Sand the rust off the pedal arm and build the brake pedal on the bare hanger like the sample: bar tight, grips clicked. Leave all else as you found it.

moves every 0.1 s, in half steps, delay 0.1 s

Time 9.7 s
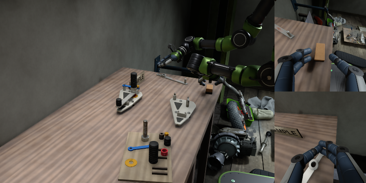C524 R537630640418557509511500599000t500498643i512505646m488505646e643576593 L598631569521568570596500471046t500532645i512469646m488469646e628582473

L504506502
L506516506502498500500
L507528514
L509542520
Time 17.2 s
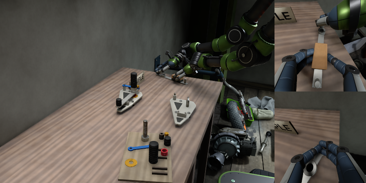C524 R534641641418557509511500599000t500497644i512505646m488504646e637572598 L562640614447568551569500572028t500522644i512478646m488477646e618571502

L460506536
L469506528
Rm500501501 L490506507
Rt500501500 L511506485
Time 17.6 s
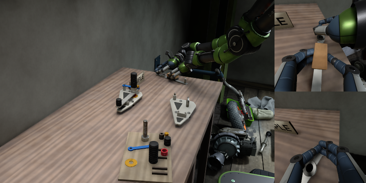C524 R534641641418557509511500599000t500496643i512505646m488504645e637572598 L556640621447568550569500572028t500522645i512478646m488477646e610561513

L530506465
L542506452
L544506454
L536508464
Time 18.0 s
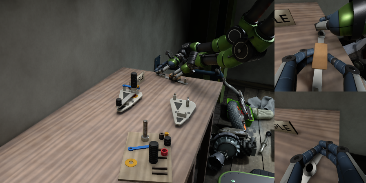C524 R534641641419557509511500599000t500496644i512505646m488504645e637572598 L561640615447568550569500572028t500522645i512478646m488477646e617570503

L515508487
L494508506
L473506525
L460506536
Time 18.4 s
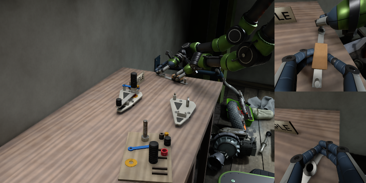C524 R534641641418557509511500599000t500496644i512505646m488504645e637572598 L562640615447568551569500572028t500522645i512478646m488477646e617570504

L460506536
L469506528
L481506515
hold
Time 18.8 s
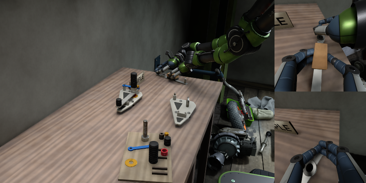C524 R534641641418557509511500599000t500496644i512505646m488504645e637572598 L556640621447568550569500572028t500522645i512478646m488477646e610561514

hold
hold
hold
R502492496t500501500 L502490496
R504474496t500501500 L504472494498502498500
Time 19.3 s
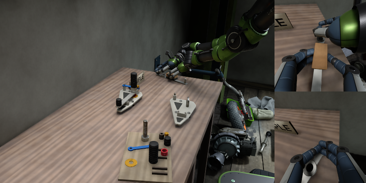C524 R534641641418557509511500599000t500496644i512505646m488504645e637572598 L555640622447568550569500572028t500522645i512478646m488477646e609560515

R508446496t500500499 L513444487498508498500
R516426497t500500499 L523424471496516498500
R520428495t500501500 L547434442492530496500
R518446495t500500501 L566456421488544493500
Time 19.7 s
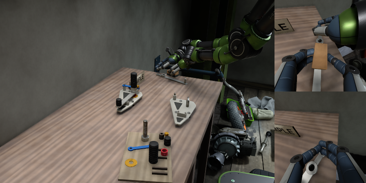C524 R535634641419558509511500599000t500496643i512505646m488505646e641575595 L557633620451570552573501569028t500523645i512478646m488477646e613567507

R512470497 L583478410488556493500
Rt500501500 L587490406490562494500
L591496404494566494500
L591498402498568496500
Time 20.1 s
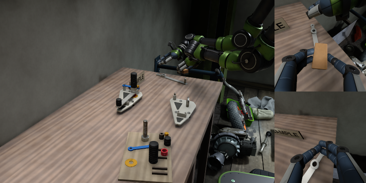C524 R538627640419558509511500599000t500496644i512505646m488505646e644577592 L570627605470575559590502544028t500523645i512478646m488477646e619575493

Rm500499500 L593496401504568496500
L593498401508566496500
L589500406514562499500
L582504416516558499500
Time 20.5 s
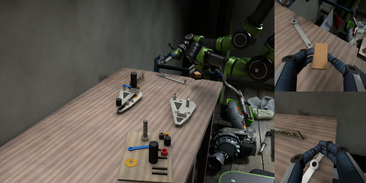C524 R537627640419558509511500599000t500496644i512505646m488505646e644577592 L587627588497575566600500505028t500523645i512478646m488477646e624580482

R500498498 L563524435514544499500
L544546458510530499500
L523562477506516498500
L510564491
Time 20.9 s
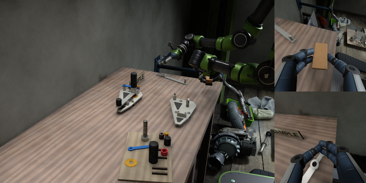C524 R537627640419558509511500599000t500496644i512505646m488505646e644576593 L599630576517570570597500476028t500523645i512478646m488477646e628582475

L502552496
Rm500498499 L502536498
Rt500501500 L500518498
hold
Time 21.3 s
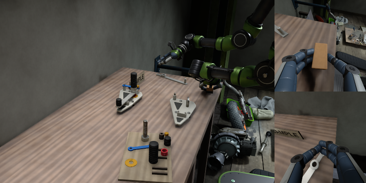C524 R537627640419558509511500599000t500496644i512505646m488505646e644576592 L600640575519569570596500473028t500523645i512478646m488477646e627581476

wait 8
Rt500502500 L500500500
hold
hold
Rt500501499
hold
L502500498
hold
Lt500482493i500515495m500517494
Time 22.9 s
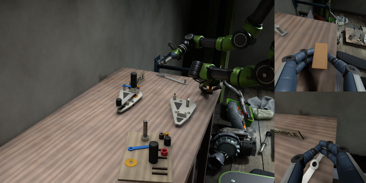C524 R537627640419558509511500599000t500497644i512505646m488505646e644576593 L600641575519569570596500473028t500523645i512478646m488477646e627581476

Lt500494499i500505499m500506499
L500496498t500501500i500499500m500499500
L502488498t500502500i500498500m500498500
L502478498t500503500i500497500m500497500
L500460496t500503500i500496500m500496500
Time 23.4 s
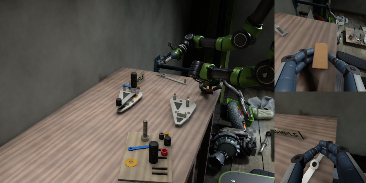C524 R537627640419558509511500599000t500497644i512505646m488505646e644576593 L600641575519569570596500473033t500525645i512476646m488475646e627581476

L496448492t500507500i500493500m500494500
Rt500502500 L489448481
L483456471
L482470469
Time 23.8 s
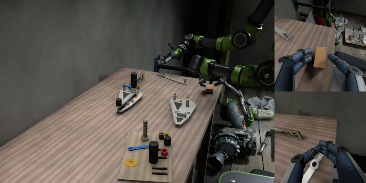C524 R537627640419558509511500599000t500497644i512505646m488505646e644576592 L599633573519569570596500474044t500531645i512470646m488470646e628582474

L483482473m500499500
Rt500501500 L491490484
L496496492
hold
